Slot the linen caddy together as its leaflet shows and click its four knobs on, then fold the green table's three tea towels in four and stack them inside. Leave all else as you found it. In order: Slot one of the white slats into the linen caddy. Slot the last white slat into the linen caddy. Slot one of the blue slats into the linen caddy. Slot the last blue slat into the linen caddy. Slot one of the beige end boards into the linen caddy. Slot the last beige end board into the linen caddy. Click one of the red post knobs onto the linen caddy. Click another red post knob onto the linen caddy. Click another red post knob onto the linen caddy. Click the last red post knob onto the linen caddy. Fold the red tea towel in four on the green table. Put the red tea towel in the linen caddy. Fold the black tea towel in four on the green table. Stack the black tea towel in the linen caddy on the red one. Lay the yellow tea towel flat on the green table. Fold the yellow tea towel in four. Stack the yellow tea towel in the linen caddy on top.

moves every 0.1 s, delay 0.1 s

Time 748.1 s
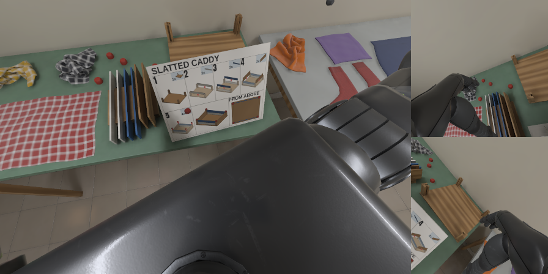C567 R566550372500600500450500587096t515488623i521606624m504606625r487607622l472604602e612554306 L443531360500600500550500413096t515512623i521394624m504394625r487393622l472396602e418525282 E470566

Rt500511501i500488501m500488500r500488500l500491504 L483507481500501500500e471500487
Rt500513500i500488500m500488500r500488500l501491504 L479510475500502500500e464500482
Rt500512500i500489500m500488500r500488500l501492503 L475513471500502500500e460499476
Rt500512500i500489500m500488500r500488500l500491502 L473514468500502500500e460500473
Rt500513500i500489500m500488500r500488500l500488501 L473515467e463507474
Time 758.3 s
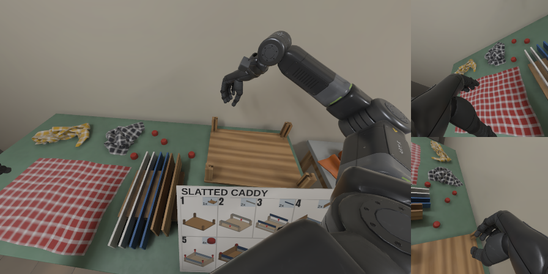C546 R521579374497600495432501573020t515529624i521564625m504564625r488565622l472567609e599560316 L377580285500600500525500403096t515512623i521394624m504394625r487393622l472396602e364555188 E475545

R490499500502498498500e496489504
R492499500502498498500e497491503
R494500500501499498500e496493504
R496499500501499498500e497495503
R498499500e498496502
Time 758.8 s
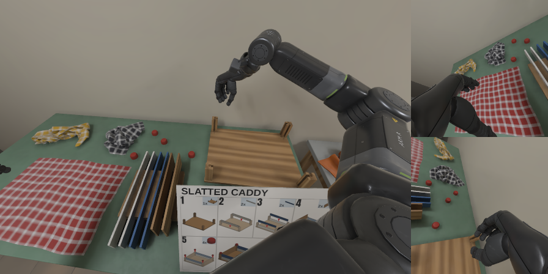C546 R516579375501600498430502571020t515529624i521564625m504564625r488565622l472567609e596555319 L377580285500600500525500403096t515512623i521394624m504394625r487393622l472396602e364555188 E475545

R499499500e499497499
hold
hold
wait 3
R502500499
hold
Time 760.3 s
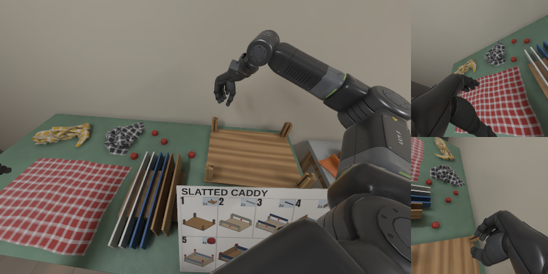C546 R515580375502600499429503570020t515529624i521564625m504564625r488565622l472567609e595554319 L377581285500600500525500403096t515512623i521394624m504394625r487393622l472396602e364555188 E475545

R459516495500494501500e478500516
R447520492499492501500e471500519
R438524487499490501500e464500521
R431528481500488502500e458500521
R428532474500487502500e453500520
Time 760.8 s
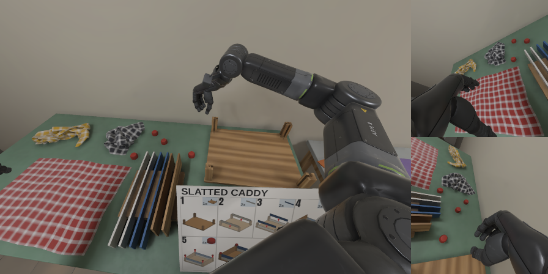C546 R492590371501600497421503561020t515529624i521564625m504564625r488565622l472567609e582554328 L377580285500600500525500403096t515512623i521394624m504394625r487393622l472396602e364555188 E475545

R426535466500486502500e447500518
R427535459500486502500e444500514
R430537453501485501500e443500510
R436537449501485501500e443501505
R444535447501485501500e445500501
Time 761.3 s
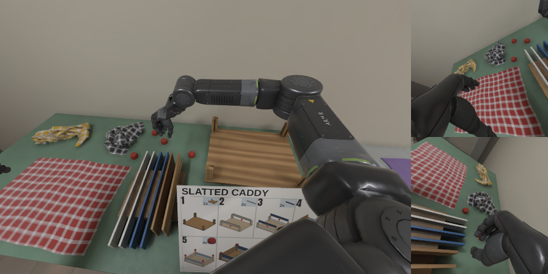C546 R454608354500600497408502539020t515529624i521564625m504564625r488565622l472567609e554554336 L377580285500600500525500403096t515512623i521394624m504394625r487393622l472396602e364555188 E475545

R453532448501486501500e449499498
R462529451502487501500e454499494
R470526455501488501500e459500493
R477521462501490501500e466500492
R483517469501492501500e473500493
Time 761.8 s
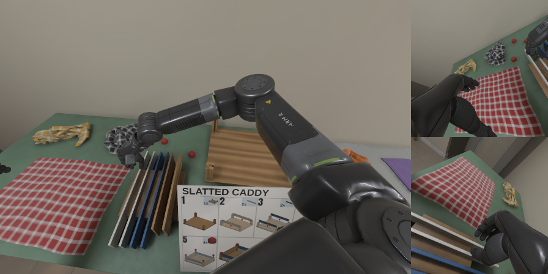C546 R430625328501600499401501515020t515529624i521564625m504564625r488565622l472567609e529553334 L378580285500600500525500403096t515512623i521394624m504394625r487393622l472396602e365555188 E475545

R490511479501494501500e482500494
R496505488e490500497
R500501495500499500500
R501499499
hold
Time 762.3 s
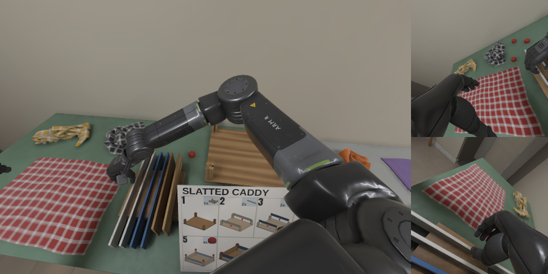C546 R424631319500600500400500506020t515529624i521564625m504564625r488565622l472567609e520553332 L378580285500600500525500403096t515512623i521394624m504394625r487393622l472396602e365555189 E475545

hold
Rt500501500i500499500r500498500l500498500
R501501499t501507498i500497499m500498499
R501503499t500502500i500498500m500498500r500498500
R502504500t500507498i500496499m500498499
R502505500t501512496i500494498m500497499
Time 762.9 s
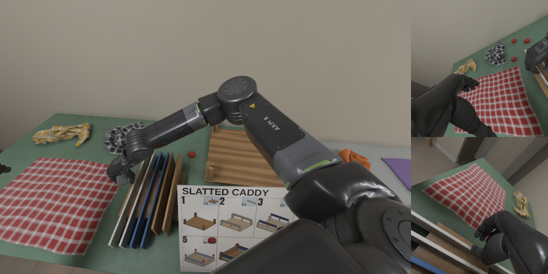C546 R424631319500600500400500506015t515533624i521562625m504563625r488563622l472565609e520554332 L378580285500600500525500403096t515512623i521394624m504394625r487393622l472396602e365555189 E475545

R502505499t500498500i500501500m500501500
R501505499t500501500i500499500m500499500
R501504499t500503500i500498500m500498500
R501505500t501510497i500494498m500497499
R501505500t499494502i500503501m500501501
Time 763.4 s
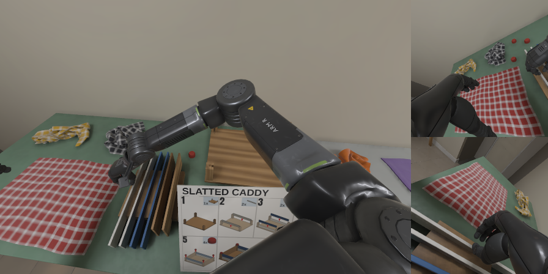C546 R424635319500600500400500506007t516538623i521559624m504561625r488563622l472565609e520556332 L378580285500600500525500403096t515512623i521394624m504394625r487393622l472396602e365555189 E475545

R501505499
R502505499
R502505500t500496501
R502504500500500501500
R501504500
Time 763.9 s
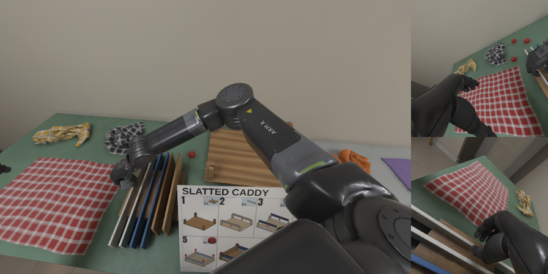C546 R424638319500600500400500506014t515532624i521562625m504562625r488563622l472565609e519558332 L378580285500600500525500403096t515512623i521394624m504394625r487393622l472396602e365555189 E475545

R501505499
R501505499
R501505499
R501505500
R502505500
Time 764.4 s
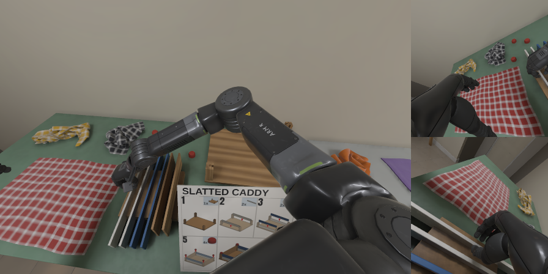C546 R424641319500600500400500506014t515532624i521562625m504562625r488563622l472565609e519561332 L378580285500600500525500403096t515512623i521394624m504394625r487393622l472396602e365555189 E475545

R502504500
R501505500
R501505499
R501504499
R501503500e498499499
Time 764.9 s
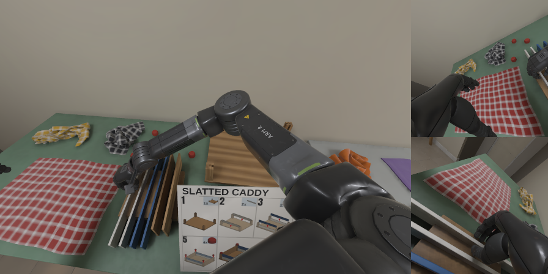C546 R424644319500600500400500506014t515532624i521562625m504562625r488563622l472565609e519563331 L378580285500600500525500403096t515512623i521394624m504394625r487393622l472396602e365555189 E475545

hold
hold
hold
Rt500504500i500496500m500496500r500496500l500496500
Rt500505500i500495500m500495500r500495500l500495500
Rt500505500i500495500m500494500r500495500l500495500
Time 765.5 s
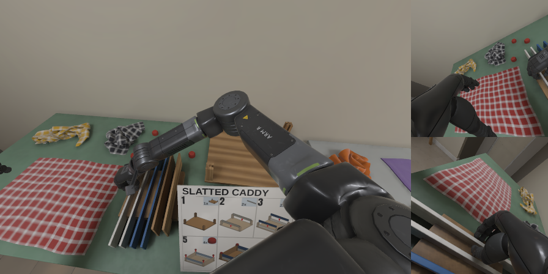C546 R424645319500600500400500506013t515533624i521561625m504561626r488562622l472564609e518563331 L378580285500600500525500403096t515512623i521394624m504394625r487393622l472396602e365556189 E475545

Rt500505500i500495500m500494500r500495500l500495500
Rt500500499i500495500m500497500r500495500l500495500
Rt500504499i500498499m500498499r500493500l501494500
Rt502519493i499493496m500496497r500497499
Rt504532486i499487494m500493496r501496498
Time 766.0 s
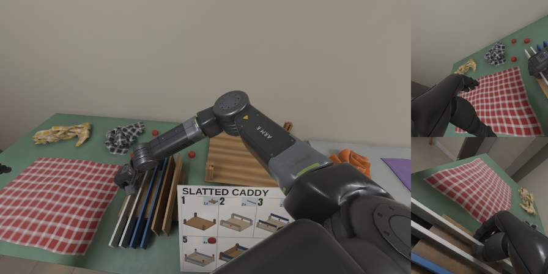C546 R424645319500600500400500506006t515535625i521555626m504555626r487555622l472555609e518563331 L378580285500600500525500403096t515512623i521394624m504394625r487393622l472396602e365555189 E475545

Rt505538480i499483492m501491495r501494497
Rt505535481
Ri498482492m501490495l500499500
Rt504534482r501493497
hold
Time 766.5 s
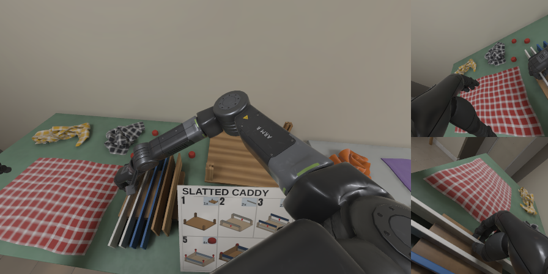C546 R424645319500600500400500505002t516538624i525555625m505555625r487555622l473553609e518563331 L378580285500600500525500403096t515512623i521394624m504394625r487393622l472396602e365555188 E475545

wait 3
R502498499
Ri494481491
hold
hold
R502493500
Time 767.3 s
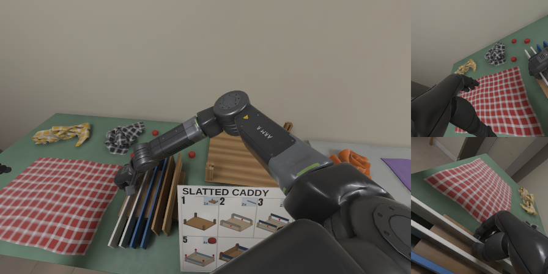C546 R424645319500600500400500505002t515538624i522555625m504555625r487555622l473552609e519563331 L378580285500600500525500403096t515512623i521394624m504394625r487393622l472396602e365555189 E475545

R502487501i498481491r501492496
R502479501
R502474501
R502470503
R502468506r501496498
